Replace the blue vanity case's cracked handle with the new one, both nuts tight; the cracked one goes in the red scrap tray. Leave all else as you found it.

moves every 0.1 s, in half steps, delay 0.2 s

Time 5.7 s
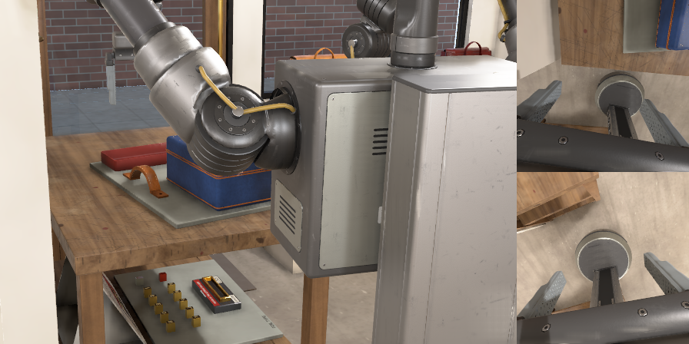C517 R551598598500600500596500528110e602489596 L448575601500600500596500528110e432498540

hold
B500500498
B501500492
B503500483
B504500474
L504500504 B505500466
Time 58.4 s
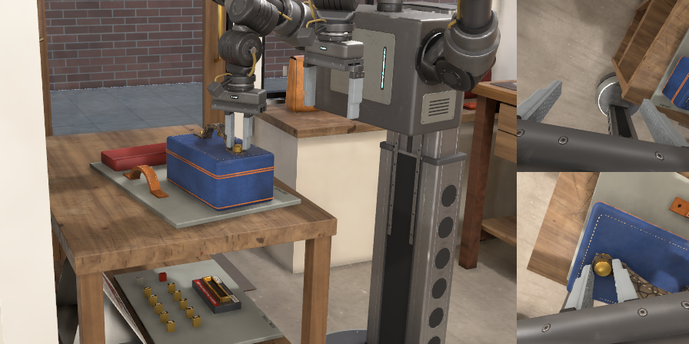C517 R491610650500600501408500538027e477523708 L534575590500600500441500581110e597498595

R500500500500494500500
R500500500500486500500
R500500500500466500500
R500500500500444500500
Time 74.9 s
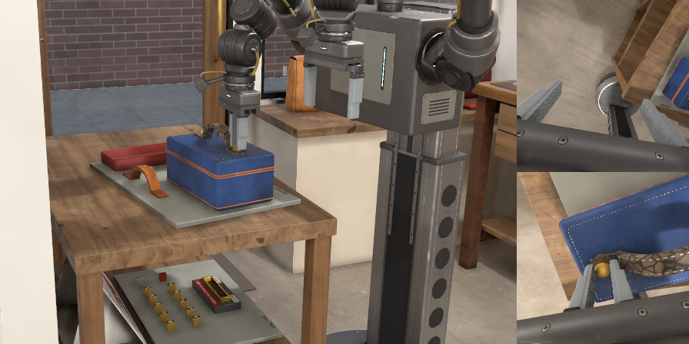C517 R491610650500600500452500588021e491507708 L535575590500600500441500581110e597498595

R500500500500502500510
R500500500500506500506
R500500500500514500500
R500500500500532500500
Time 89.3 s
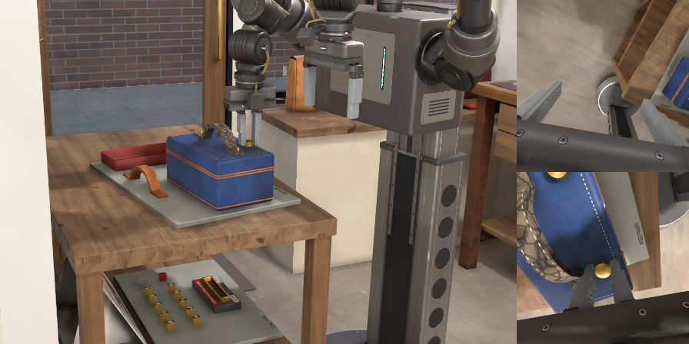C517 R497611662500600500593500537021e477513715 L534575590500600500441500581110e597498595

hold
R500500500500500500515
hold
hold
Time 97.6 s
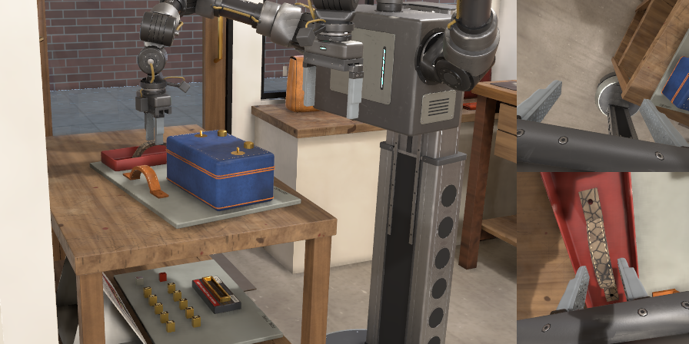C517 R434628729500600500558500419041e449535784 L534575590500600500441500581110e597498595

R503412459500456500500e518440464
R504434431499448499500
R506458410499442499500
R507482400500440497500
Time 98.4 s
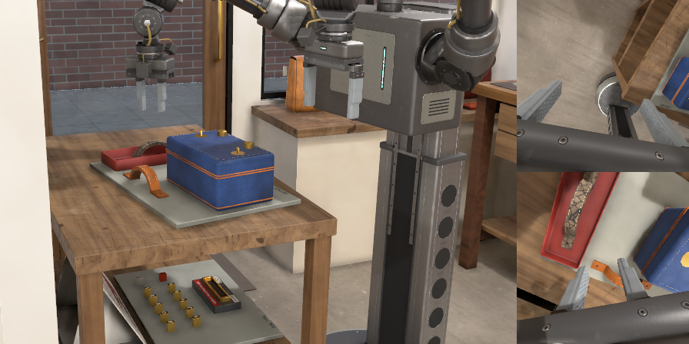C517 R436603707502600499595498468041e454519762 L534575590500600500441500581110e597498596

R507508397499442499500
R507528405499442499500
R504550419500442497500
R500568445500452497500
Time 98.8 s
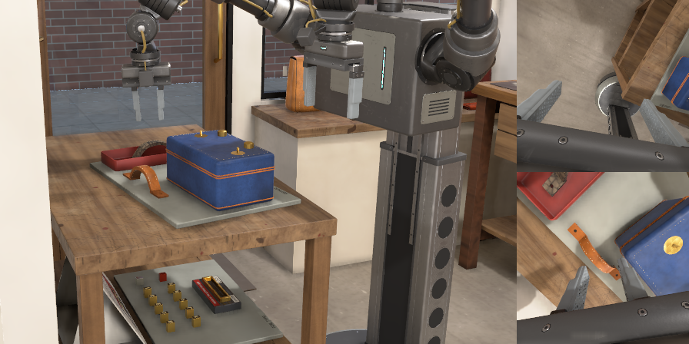C517 R438604682505600501598495516041e460520737 L534575590500600500441500581110e597498595

R500576470500466500500e498554460
R499566490499478501500e488550484
R499546499499488501500e487538498
R499522501e491522503
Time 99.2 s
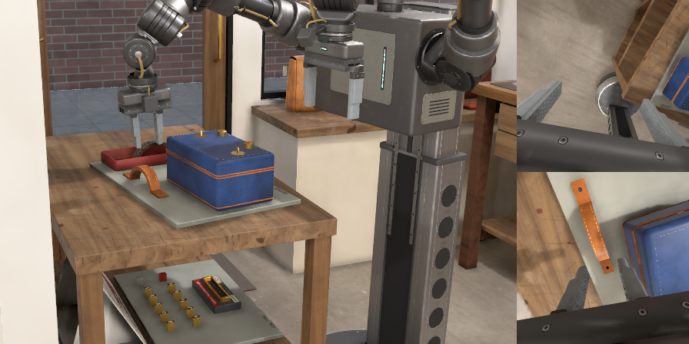C517 R439617669506600504587492550041e464529721 L535575589500600500441500581110e597498595

R501506501500498500500
hold
hold
R491510517
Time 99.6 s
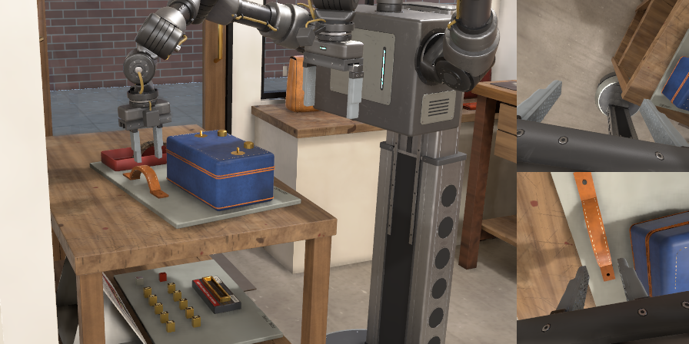C517 R439623668506600504584493554041e462535720 L534575590500600500441500581110e597498596

R482522531
R482534533
R485538528
R494534517
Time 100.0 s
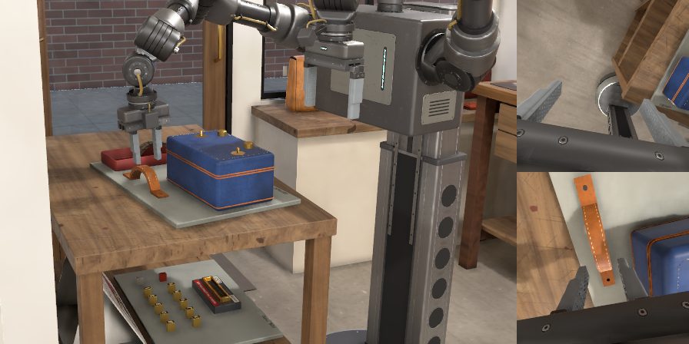C517 R438625671506600504583493555041e460536723 L535575590500600500441500581110e597498596

R500526506
hold
R500504500
hold
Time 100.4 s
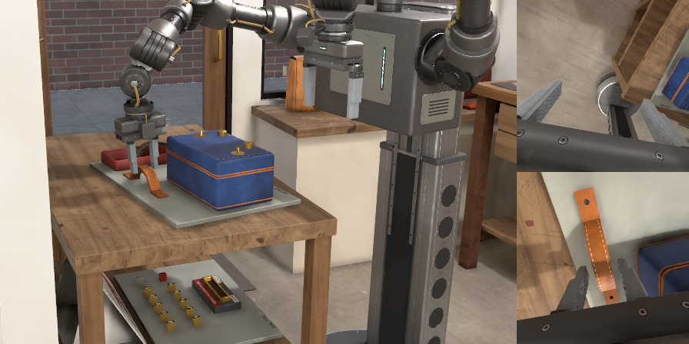C517 R436632675506600504583493555041e457540725 L534575590500600500441500581110e597498596

hold
R500500500500500500472
hold
hold
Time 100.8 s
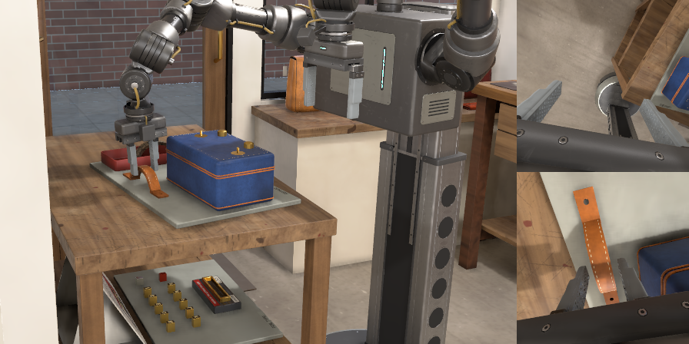C517 R436633675506600504583493555041e457540725 L534575590500600500441500581110e597498596

hold
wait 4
R500498500
R500486500
R500468500
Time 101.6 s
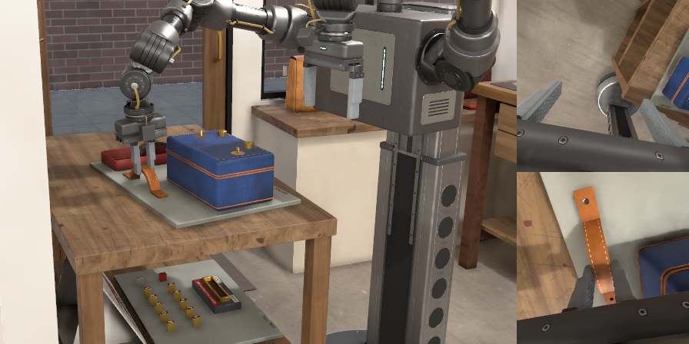C517 R436633675506600504583493555023e457540725 L534575590500600500441500581110e597498596

R499446499
R502428496
R509410495
R519398494
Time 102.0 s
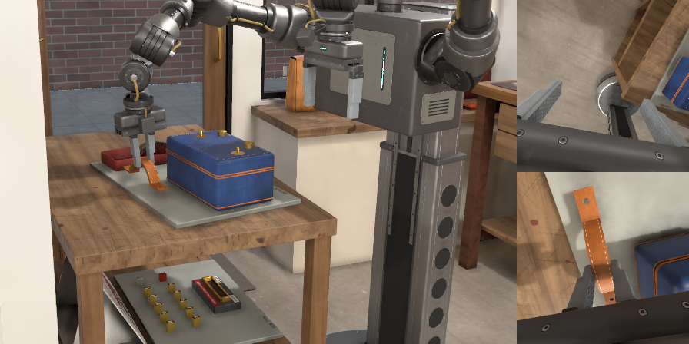C517 R435627675506600504583493555023e458536726 L534575590500600500441500581110e597498596

R538400491
R557410490500502500500
R578432487
R594458486e522452509
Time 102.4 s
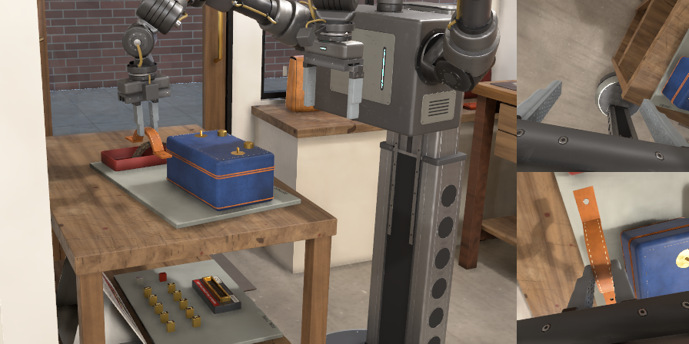C517 R440607673506600504583493555023e463523726 L534575590500600500441500581110e597498596

R604480485e520464506
R607494485e511482500
R602504486e507494496
R592506487
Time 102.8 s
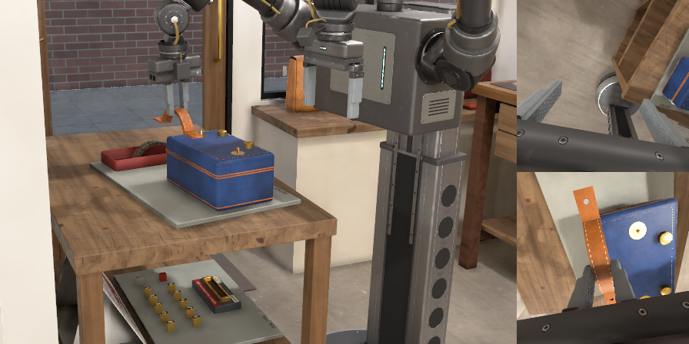C517 R459596671505600504584494554023e468513729 L534574590500600500441500581110e597498595

R567512492
R541518494
R517514498
hold
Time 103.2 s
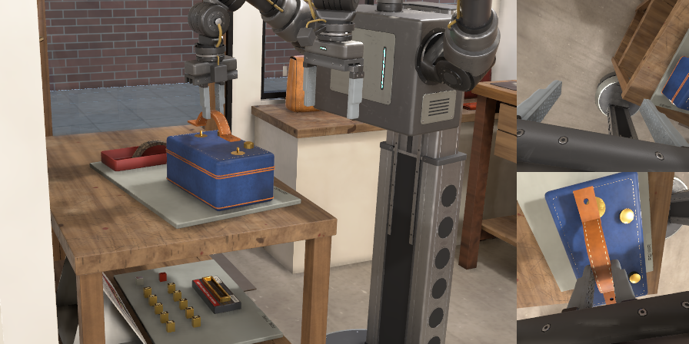C517 R478597668505600504584494554023e469512727 L535575590500600500441500581110e597498595

hold
hold
hold
R500504500
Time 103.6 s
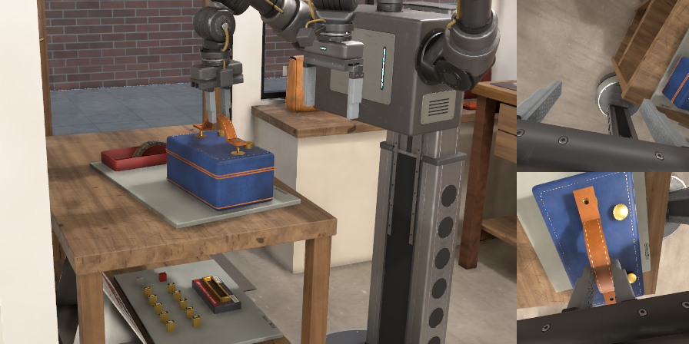C517 R480599668506600504584493554023e469513726 L534575590500600500441500581110e597498595

R500510500499500501500
R500512500
R500510500499500501500
R500510500
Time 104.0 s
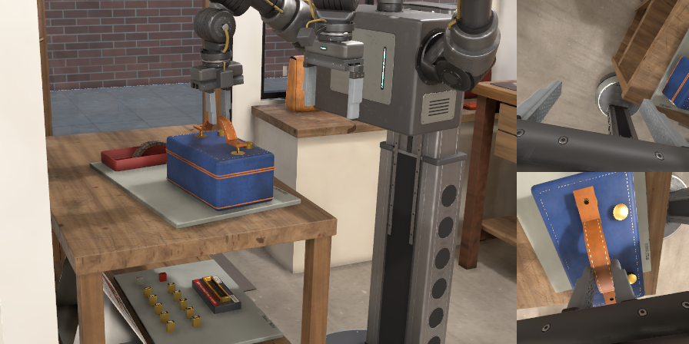C517 R480600668505600504584493554023e469514726 L535575590500600500441500581110e597498595

R500510500
R500512500
R501512501
R501508501
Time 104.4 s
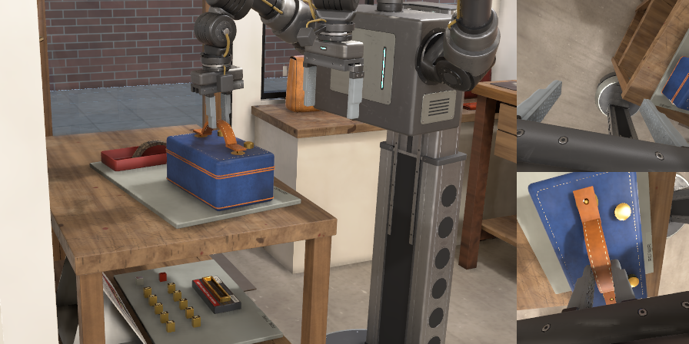C517 R480602668505600503584495554023e468515726 L534575590500600500441500581110e597498595

hold
R500500500
hold
R500500500500500500512
hold
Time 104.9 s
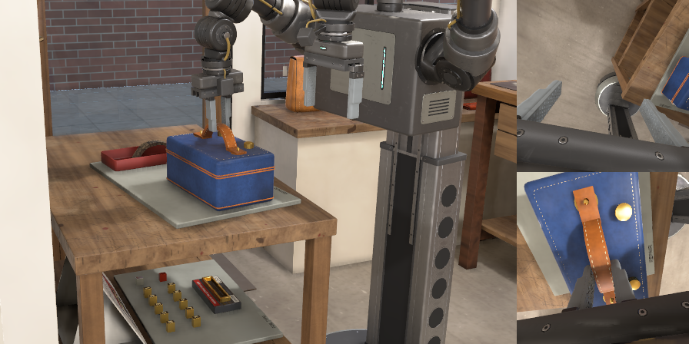C517 R480604668505600503584495554023e468516725 L534575590500600500441500581110e597498595

hold
hold
hold
R501490499499494501500
R506472497497484506500
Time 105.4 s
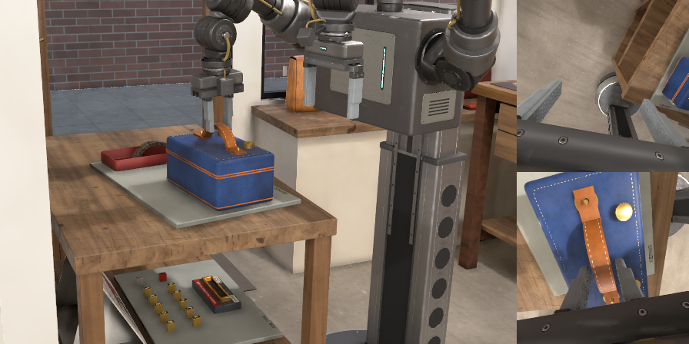C517 R480604668505600503584495554035e468516725 L534575590500600500441500581110e597498595

R523466489496462507500
R549472482494436505500
R566488477497424503500
R566504474499426501500
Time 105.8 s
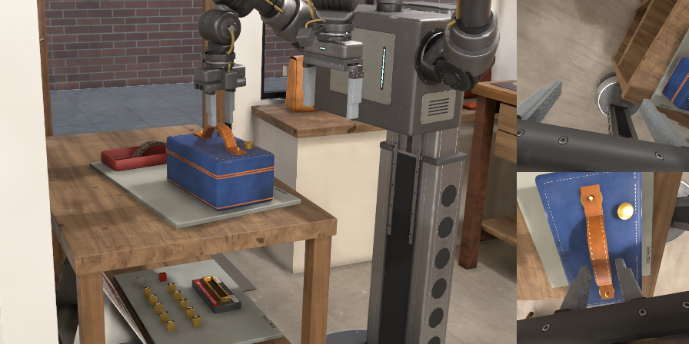C517 R482600667501600501576498565035e470513725 L534575590500600500441500581110e597498595

R553516478500442500500
R534522487500462500500
R516518496500480500500
R504508499
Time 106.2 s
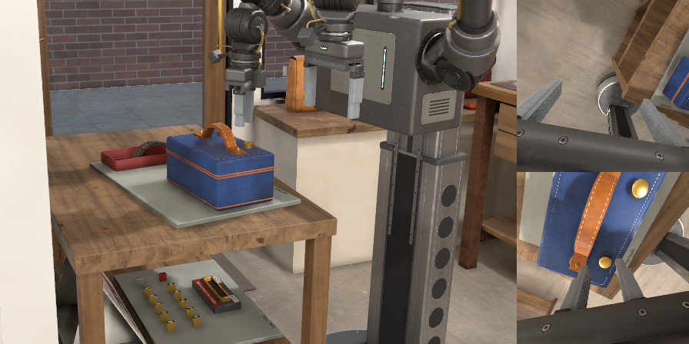C517 R495600662500600500533500594035e477510719 L535575590500600500441500581110e597498595

hold
hold
R501502501500500500496
R501516501
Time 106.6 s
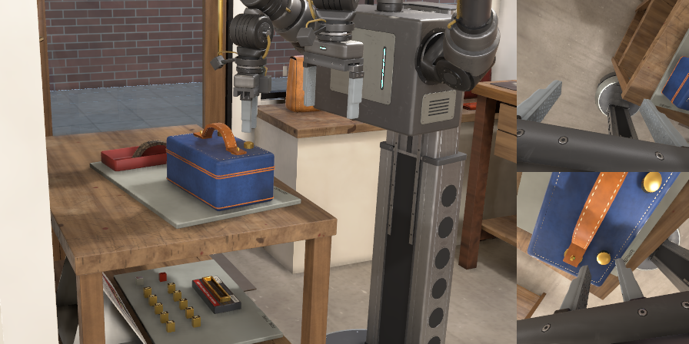C517 R497602661499600500525500597035e478511717 L534575590500600500441500581110e597498595

R500530503
R499536501
R500532500
R500526500
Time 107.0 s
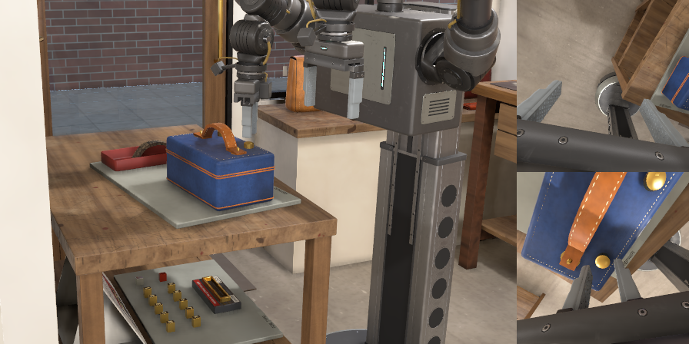C517 R497606662499600500525500597031e477513716 L535575590500600500441500581110e597498595

R500520500
R500512500
hold
hold
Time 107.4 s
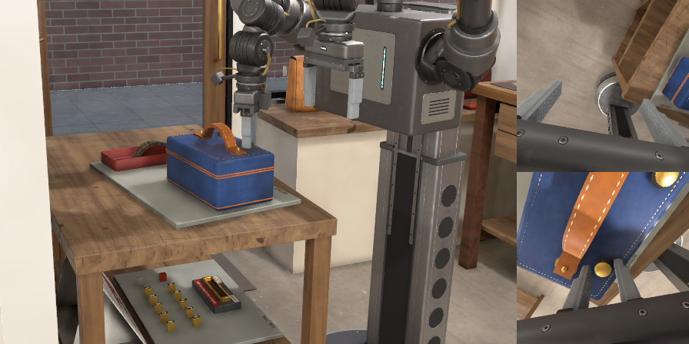C517 R497612661500600500525500597031e475516715 L534575590500600500441500581110e597498595

hold
R501498501499502499482
hold
R499500501500500500500
hold
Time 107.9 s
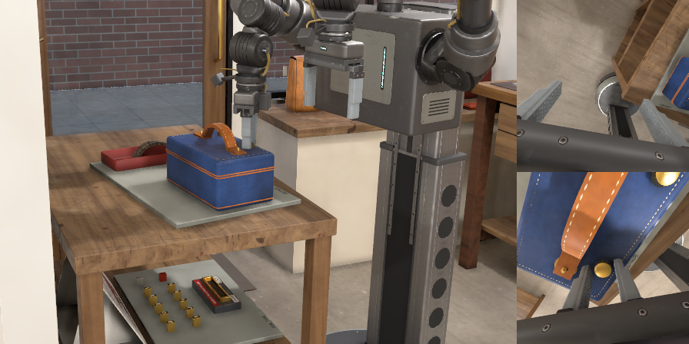C517 R497612661500600499526501597025e475517715 L535575590500600500441500581110e597498595

hold
R500500500500500500491
R500496500500498500500
R500486500500492500500
R496476493500482500500
R491474481500468500500
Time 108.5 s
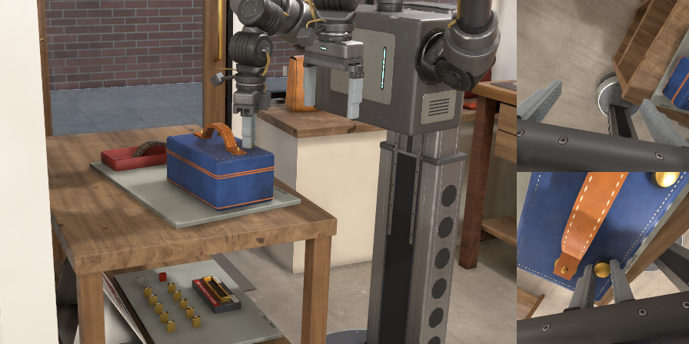C517 R497612662500600500525500597021e475517715 L534575590500600500441500581110e597498595

R485480470501456499500e526482487
R480492458500450500500
R477502458500450500500
R480508464500454500500
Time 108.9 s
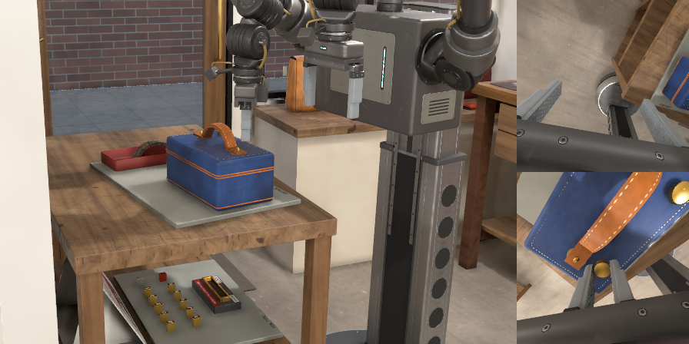C517 R495607658500600500503500600021e478513714 L534574590500600500441500581110e597498595

R487506477499468501500
R495502491499486501500
hold
hold
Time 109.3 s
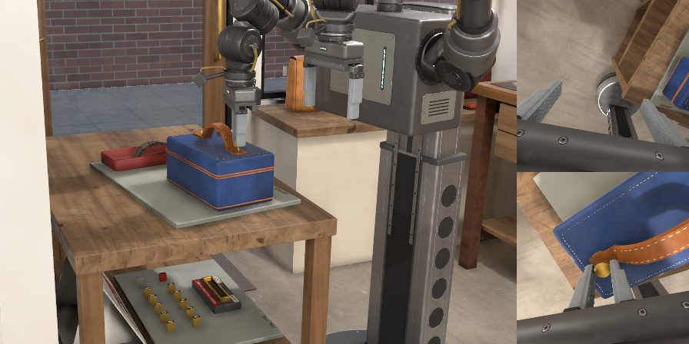C517 R491608651501600500473500596021e483514709 L534575590500600500441500581110e597498596

hold
R500502500
R500504500
R500506500
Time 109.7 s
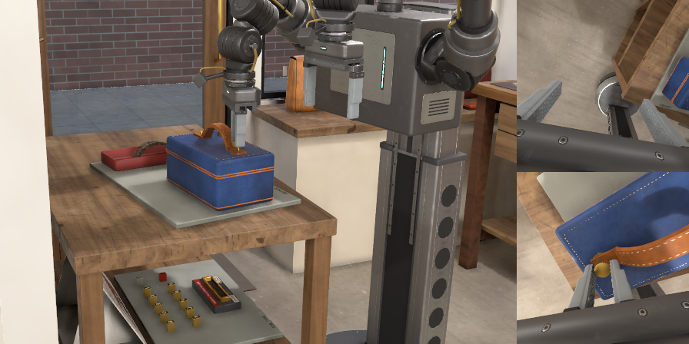C517 R491608650500600500470500595021e483514709 L534575590500600500441500581110e597498596

R500506500
R500506500
R500508500
R500506500500506500500
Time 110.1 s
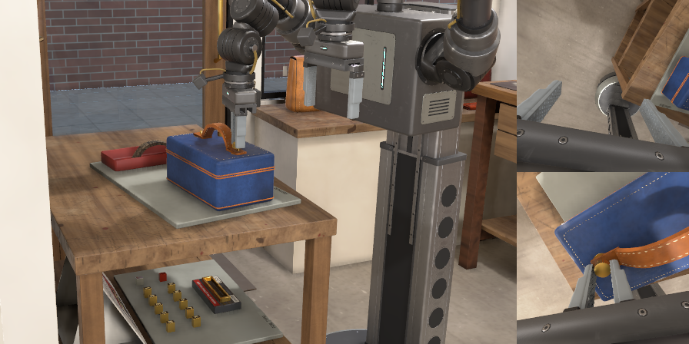C517 R491609650500600500470500595021e483514709 L535574590500600500441500581110e597498595

R499504501500516500500
R499504501500536500500
R499504501500556500500
R499504501500582500500
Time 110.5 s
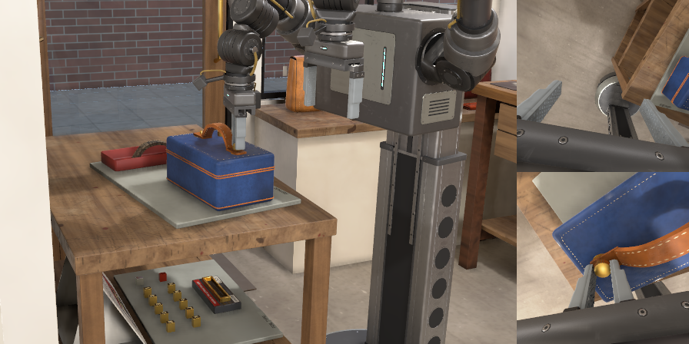C517 R491610650500600500475500597021e482515709 L535575590500600500441500581110e597498595

R499504501500602500500
R499504501500612500500
R499504501500616500500
R499504501499616499500
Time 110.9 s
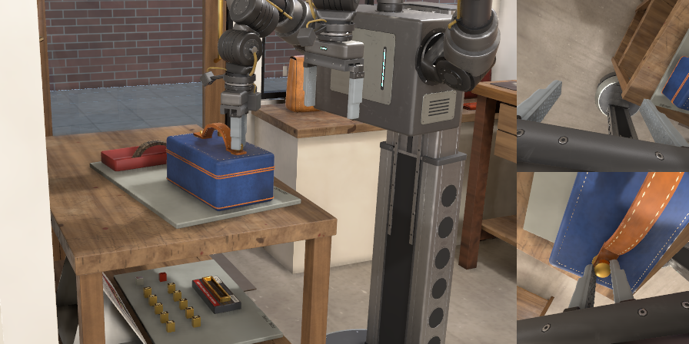C517 R491610650500600500531500595021e480519708 L535575590500600500441500581110e597498595

R499504501499614499500e493508501
R499504501501614499500
R500504503501616499500e500502497
R500504503501616499500e500500500
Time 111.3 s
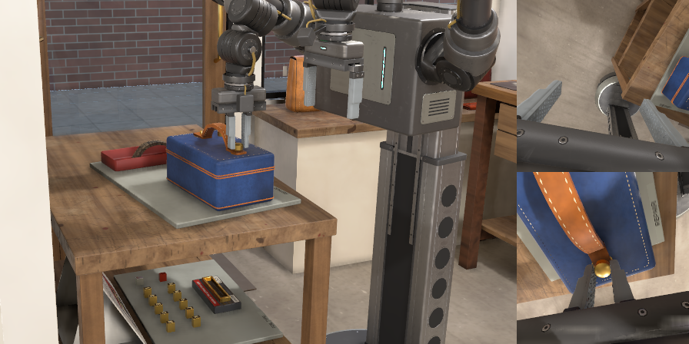C517 R491610650500600499595500531021e477523709 L534574590500600500441500581110e597498595

R500504503500614500500e501498499
R500504503500616500500
R501504501501616499500e500504497
R501504501501614499500e506496497
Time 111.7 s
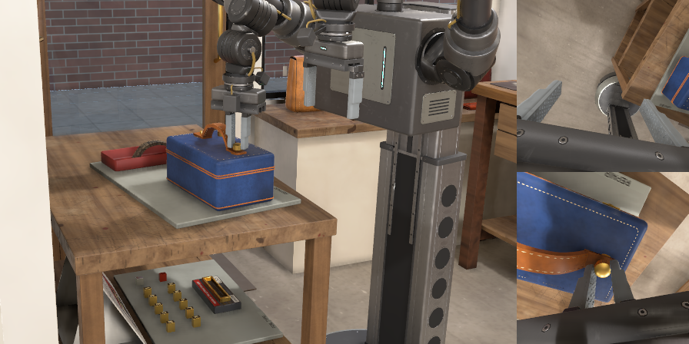C517 R491610650500600499586500449021e477522709 L534575590500600500441500581110e597498595

R501504501501614499500e504498499
R501504501501616499500e500504497
R501504501501614499500e499504499
R501504501500614500500e499504499
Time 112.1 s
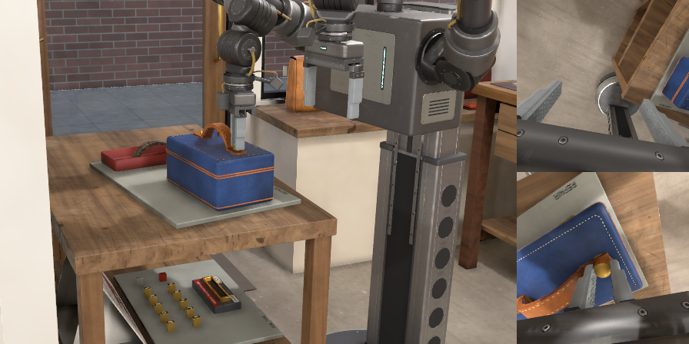C517 R491610650500600499519499402021e477522708 L534575590500600500441500581110e597498595

R501504501500616500500e499504499
R501504501501616499500e501500499
R500504500501616499500e500504497
R501504499501614499500e500504497
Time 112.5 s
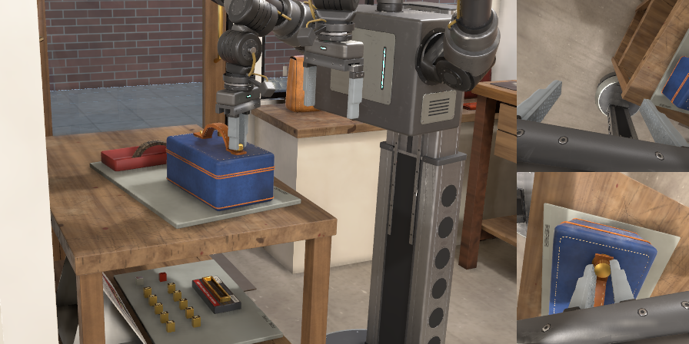C517 R491610650500600499449499414021e477523708 L534575590500600500441500581110e597498595

R501504499500614500500e499504499
R501504499500614500500e501500499
R500504500499612499500e497504500
R500504500499600499500
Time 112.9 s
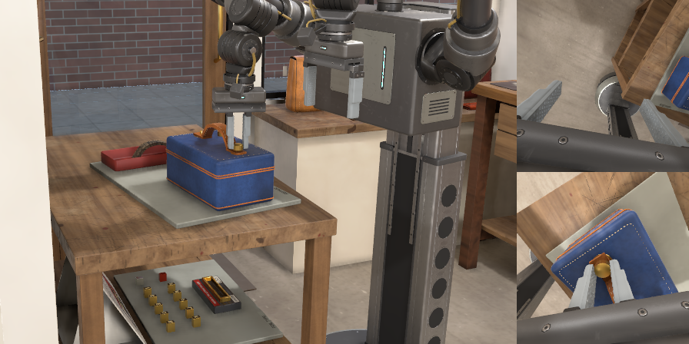C517 R491610650500600500400500491021e477523708 L535574590500600500441500581110e597498595

R500502500500580500500
R500502500501548499500
hold
hold
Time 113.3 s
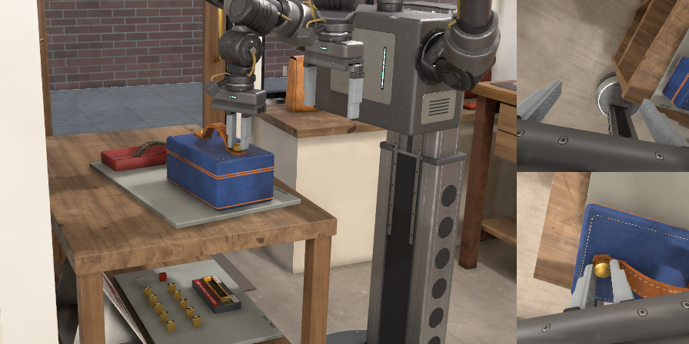C517 R491610650500600500416500554021e476525708 L534575590500600500441500581110e597498595

hold
R500502500500494500510
R500502500500486500506
R500500500500468500500
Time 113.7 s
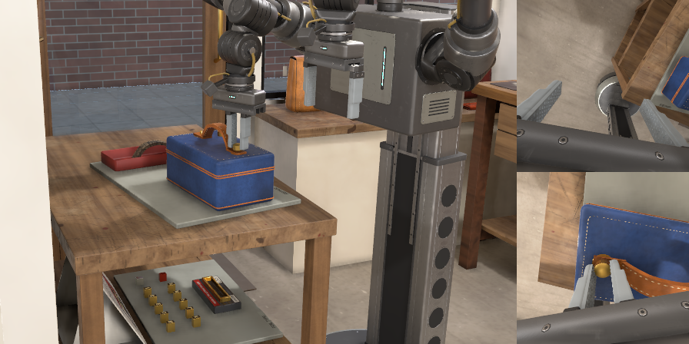C517 R491610650500600500418500557021e476525708 L535574590500600500441500581110e597498595

R499498501500446500500
R500498500499418499500e510476505
R500498500499398499500
R500498500499390501500
